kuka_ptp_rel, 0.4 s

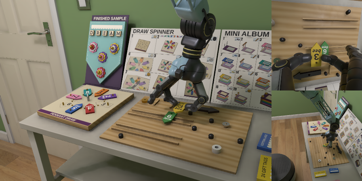R joints 46 81 16 69 -19 46 -104, 654 -409 70, -13 18 -98, 21 97 15, 26, tips 0 -27 158, 30 100 174, 0 22 160, -30 110 169. Torso joints 817. Camera -135 -589 495, 84 36 -40, 36 -93 -8

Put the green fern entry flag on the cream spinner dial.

PTP_REL {A1 -0.10, A2 3.66, A3 -0.09, A4 -4.49, A5 -0.77, A6 1.26, A7 -2.61}
GRIP(11.4)
